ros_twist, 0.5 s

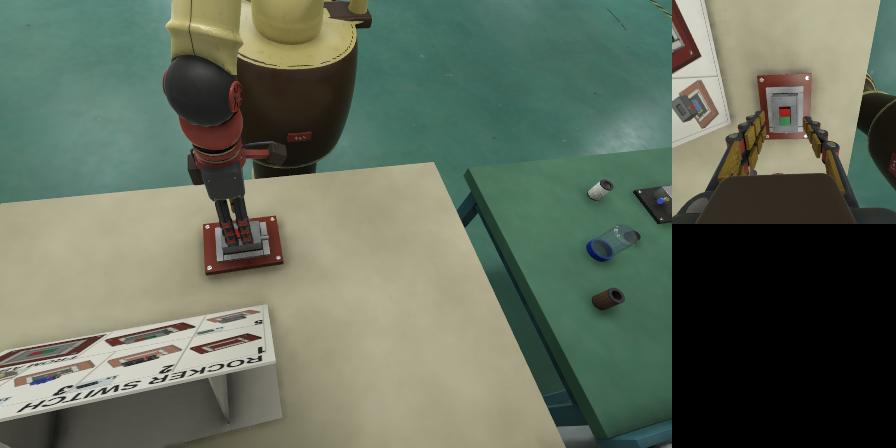R 484 -179 99, 4 3 -100, -100 4 -4, 61. Camera 841 -161 665, -47 24 -85, 26 96 12

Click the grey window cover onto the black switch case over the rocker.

twist: {linear: {x: -0.023, y: -0.003, z: 0.118}, angular: {x: 0.17, y: -0.64, z: -0.05}}
gripper: {position: 0.061}
